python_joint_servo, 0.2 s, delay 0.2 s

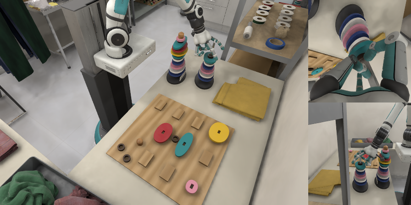R joints -47 12 125 -42 26 81, 458 323 197, 46 6 -89, 89 0 46, 128, tips 0 28 100, 26 -8 108, 54 75 144, -56 76 144, -26 -8 108. Torso joints 690. Base. Camera 719 -626 842, -37 54 -76, 83 56 0
arm.servo_j([-0.825, 0.218, 2.184, -0.727, 0.459, 1.421])
arm.gripper.move(0.128)
arm.move_thumb(0.000, 0.028, 0.100)
arm.move_index(0.026, -0.008, 0.108)
arm.move_middle(0.054, 0.075, 0.144)
arm.move_ring(-0.056, 0.076, 0.144)
arm.move_little(-0.026, -0.008, 0.108)
torso.move(0.690)
base.move(0.000, 0.000, 0.000)

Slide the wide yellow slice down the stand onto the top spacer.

arm.servo_j([-0.829, 0.114, 2.177, -0.599, 0.572, 1.307])
arm.gripper.move(0.135)
arm.move_index(0.025, -0.008, 0.109)
arm.move_middle(0.058, 0.080, 0.143)
arm.move_ring(-0.058, 0.079, 0.142)
arm.move_little(-0.025, -0.008, 0.109)
